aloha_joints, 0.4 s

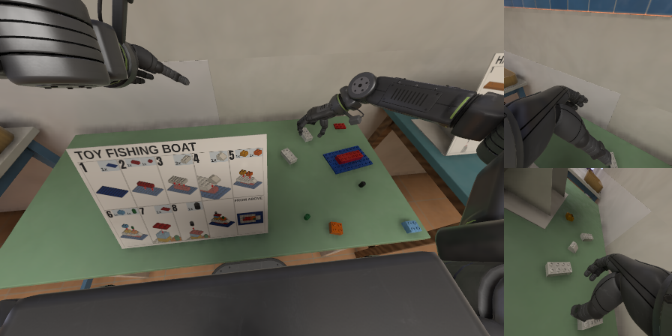R joints 97 58 -111 87 125 -50 -55, 544 -259 99, -1 -1 -100, 37 93 -1, 52, tips 13 7 104, 20 71 105, 6 71 105, -8 34 55, -18 33 50. L joints 145 48 -118 135 68 -73 154, 477 125 364, 53 -51 -67, -69 -73 1, 81, tips 13 10 103, 18 -89 104, 3 -89 105, -11 -90 102, -24 -88 86. Torso joints 615. Base. Camera 122 -7 535, 56 -5 -83, -10 -100 0
[2.537, 0.844, -2.052, 2.358, 1.183, -1.268, 2.683, 1.00, 0.013, 0.010, 0.103, 0.018, -0.089, 0.104, 0.003, -0.089, 0.105, -0.011, -0.090, 0.102, -0.024, -0.088, 0.086, 1.689, 1.011, -1.930, 1.512, 2.177, -0.880, -0.958, 0.64, 0.013, 0.007, 0.104, 0.020, 0.071, 0.105, 0.006, 0.071, 0.105, -0.008, 0.034, 0.055, -0.018, 0.033, 0.050, 0.615, 0.000, 0.000, 0.000]

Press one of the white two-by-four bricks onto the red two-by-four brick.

[2.534, 0.844, -2.054, 2.361, 1.178, -1.267, 2.687, 1.00, 0.013, 0.010, 0.103, 0.018, -0.089, 0.104, 0.003, -0.089, 0.105, -0.011, -0.090, 0.102, -0.024, -0.088, 0.086, 1.632, 0.841, -1.864, 1.445, 2.206, -0.910, -1.226, 0.65, 0.013, 0.006, 0.104, 0.020, 0.071, 0.105, 0.006, 0.071, 0.105, -0.008, 0.034, 0.055, -0.018, 0.033, 0.050, 0.616, 0.000, 0.000, 0.000]
